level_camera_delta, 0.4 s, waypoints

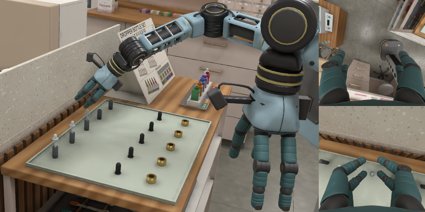R -187 482 1194, -64 77 3, 4 -1 100, 23, tips 19 -20 131, 19 20 131, -19 20 131, -19 -20 131. L 175 297 510, 0 100 0, -6 0 100, 112, tips 19 66 131, 19 -66 131, -19 -66 131, -19 66 131. Base. Camera 1459, 4 38 93, 99 -10 0

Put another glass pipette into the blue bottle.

R499507500499500501499t500500500i500500500m500499500r500501500 L500500500500500500500 B500500500
